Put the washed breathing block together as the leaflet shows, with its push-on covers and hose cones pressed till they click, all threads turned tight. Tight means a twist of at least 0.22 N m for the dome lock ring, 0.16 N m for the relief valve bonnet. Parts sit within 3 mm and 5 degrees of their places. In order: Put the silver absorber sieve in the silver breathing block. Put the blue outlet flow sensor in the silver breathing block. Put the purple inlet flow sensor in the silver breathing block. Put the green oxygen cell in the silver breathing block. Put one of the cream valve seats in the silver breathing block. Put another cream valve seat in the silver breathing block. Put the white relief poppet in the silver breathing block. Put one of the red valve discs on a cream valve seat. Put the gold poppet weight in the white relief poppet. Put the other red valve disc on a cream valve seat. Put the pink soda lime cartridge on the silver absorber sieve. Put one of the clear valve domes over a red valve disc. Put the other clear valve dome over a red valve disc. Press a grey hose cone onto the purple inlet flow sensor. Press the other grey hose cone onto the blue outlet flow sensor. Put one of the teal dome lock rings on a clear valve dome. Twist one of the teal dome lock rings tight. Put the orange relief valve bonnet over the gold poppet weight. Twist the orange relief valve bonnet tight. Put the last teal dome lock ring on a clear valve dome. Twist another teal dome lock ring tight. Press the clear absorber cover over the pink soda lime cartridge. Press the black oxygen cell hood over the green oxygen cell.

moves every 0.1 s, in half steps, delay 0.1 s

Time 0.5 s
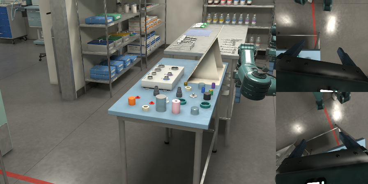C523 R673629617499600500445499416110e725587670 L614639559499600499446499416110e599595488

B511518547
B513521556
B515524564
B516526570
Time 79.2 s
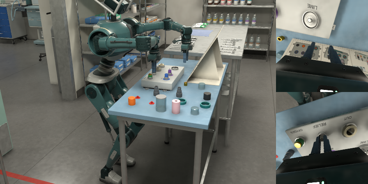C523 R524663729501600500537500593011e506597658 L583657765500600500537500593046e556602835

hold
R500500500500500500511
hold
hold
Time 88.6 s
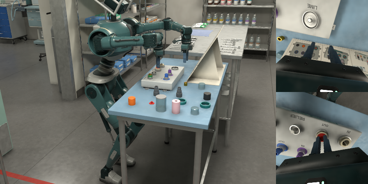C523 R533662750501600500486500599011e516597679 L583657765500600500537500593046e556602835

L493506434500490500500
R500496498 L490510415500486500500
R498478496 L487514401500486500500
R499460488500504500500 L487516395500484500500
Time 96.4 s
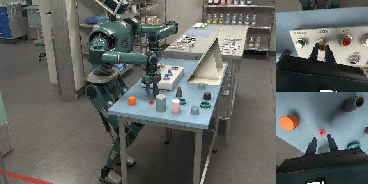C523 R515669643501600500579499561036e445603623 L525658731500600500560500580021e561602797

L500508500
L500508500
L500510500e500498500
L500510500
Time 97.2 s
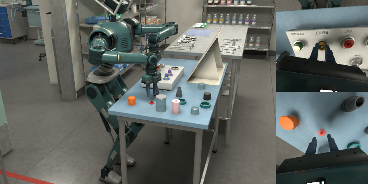C523 R515669643501600500579499561036e445603623 L525662731500600500560500580021e561603797

L500508500
hold
hold
hold
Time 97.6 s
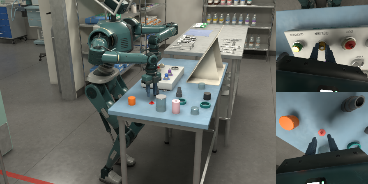C523 R515669643501600500579499561036e445603623 L525664731500600500560500580021e561604796

R500514500
R500528498e504500502 L500500500502500500511
R500538498
R502538500500500500488
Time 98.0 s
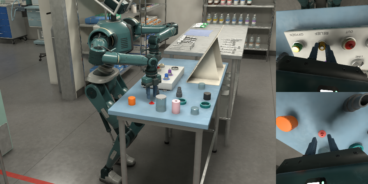C523 R516673643501600500579499561036e445603623 L525664731500600501560499580029e561604796

R500534502
R500526500
R500516498
R500508500
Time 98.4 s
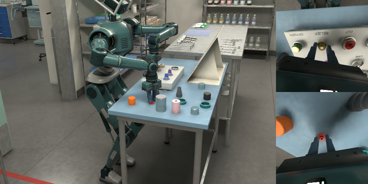C523 R516680643501600500579499561024e447605623 L525664731500600501560499580032e561604796

R500504500
hold
hold
R498500500500500500485
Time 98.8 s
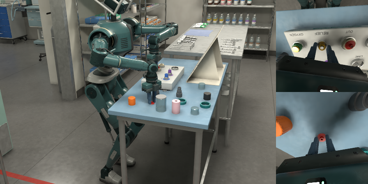C523 R516681643501600500579499561024e447605623 L525664731500600501560499580032e561604796

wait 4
R500500500500500500497
R500500500500500500497
R500500500500500500497
R500500500500500500497
R500496500500500500497 L500496500
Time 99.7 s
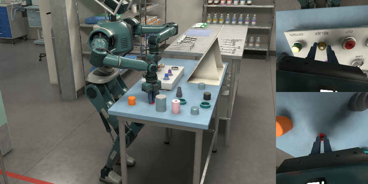C523 R515681643501600500579499561011e447605623 L525664731500600501560499580032e561604796

R500480502500498500497 L500478500
R502458508500496500497 L502454504498498500500
R501440528500488500497 L513436525498484500500
R501432552500478500497 L530430550500468500511
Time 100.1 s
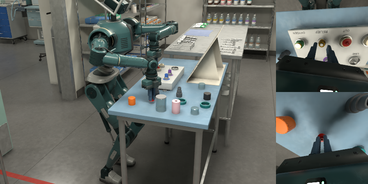C523 R516674644501600500578499563011e446604623 L525657732500600500558500581032e561601797

R500436578500472500497 L546446578500460500500
R499446596500470500497e540478506 L557470599502456500500
R501458606500470502497e556474509 L561492607502454500500
R501468610500470502497e567478513 L563506609500452500500
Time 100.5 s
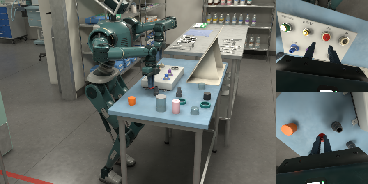C523 R516661662501600500562499578011e451600624 L536647750500600500530500595043e561596817

R500476612500470500497e575482520 L565516609500452500500
R498480614502468500497e583482528 L563520607502454500500
R498484614502468500497e588482536 L563524605502454500500
R500486614502470500497 L563526603500454500500
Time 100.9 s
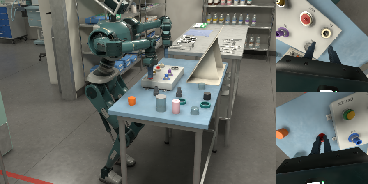C523 R516656687501600500542500591011e468595628 L550650774500600500494500600043e551599846

R500490614502470500497 L557526597500458500500
R498494616500470500497 L550524587502464498500
R498496616500470500497 L539518568502474498500
R498498616502468500497e586488586 L528510547500486500500
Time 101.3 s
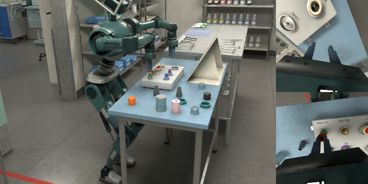C523 R516654712501600499520500598011e489593640 L562656794500600500465500594043e537603864

R498500614502468500504 L515504525500494500500
R498502612502470500500
R497506604502472500500
R497510592502476498500
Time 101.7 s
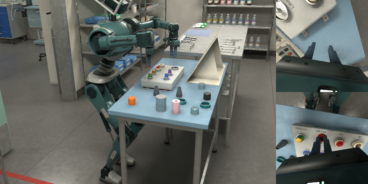C523 R516654737500600500496500600011e507591661 L564657799500600500461500592043e533603867

R498510572502484498500
R500510550
R501506524500498500500
R500502506
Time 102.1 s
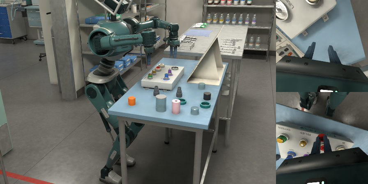C523 R516656751501600500487500599011e514593677 L564657799500600500461500592043e533603867

hold
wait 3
R502500498
hold
hold
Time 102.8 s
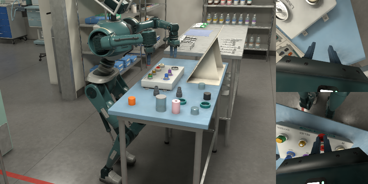C523 R516656751501600500486500599011e515593678 L564657799500600500461500592043e533603867

hold
B501501500
B504507500
B508514500
B511522500
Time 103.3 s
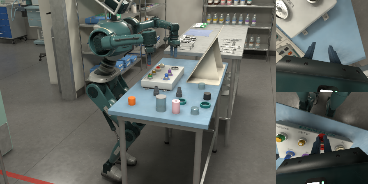C523 R518656752501600500486500599011e516593678 L566656800500600500461500592043e534603868

B514527500
B516530500
L502500500 B517532500
B517531500
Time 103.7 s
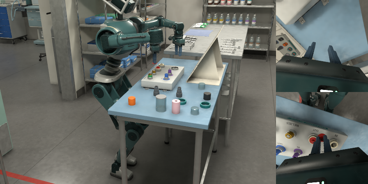C523 R528657761501600500486500599011e525593686 L576657809500600500461500592043e544603876

B515529500
B512524500
B509518500
B506511500
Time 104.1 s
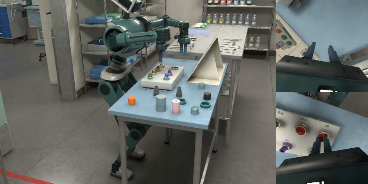C523 R539657770501600500486500599011e536593696 L587657818500600500461500592043e555603885

hold
hold
B500500500
hold
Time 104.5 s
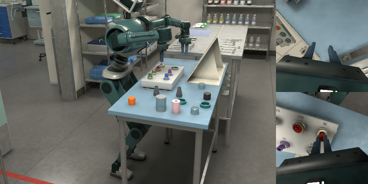C523 R540656771501600500486500599011e539593698 L588657819500600500461500592043e557603887

hold
hold
hold
hold
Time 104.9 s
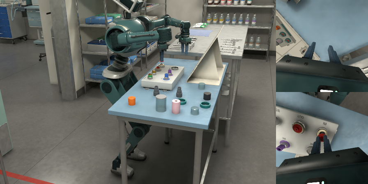C523 R540656771501600500486500599011e539593698 L589657819500600500461500592043e557603887

R500502500
R500506500
R500510500
R500510500
R500510500
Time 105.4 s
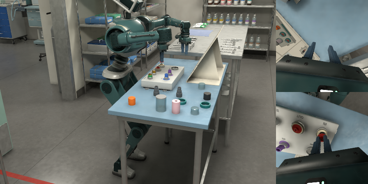C523 R541658771501600500486500599011e539594698 L589657819500600500461500592043e557603887

R498510500
R500510502
R500510502
R500510500
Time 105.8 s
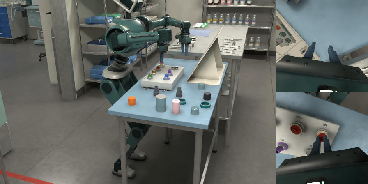C523 R540660771501600500486500599011e539595698 L589657819500600500461500592043e557603887

R500510500
R500508500
hold
hold
